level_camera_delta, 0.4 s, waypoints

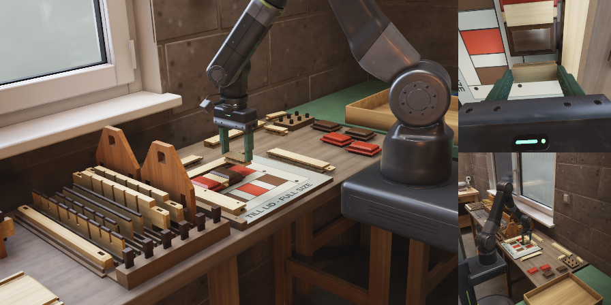R -8 486 1308, -1 100 0, -72 0 69, 71. Base. Camera 1359, -2 35 94, 100 6 0

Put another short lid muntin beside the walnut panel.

R500500498500502500490
